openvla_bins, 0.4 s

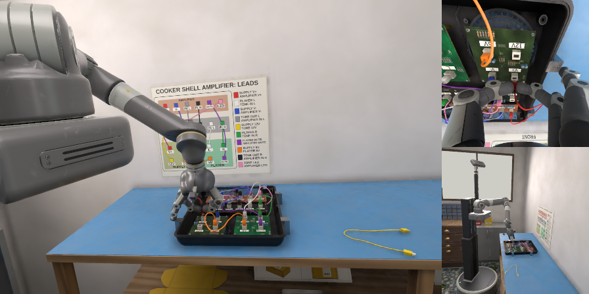R -66 221 847, 7 88 46, -99 2 13, 4, tips 0 -15 158, 30 95 176, 0 12 161, -30 95 176. Base. Camera 437, -8 -98 -19

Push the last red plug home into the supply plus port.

128 133 129 128 128 128 0 128 129 127 128 128 128 128 126 127 128 128 128 128 128 128
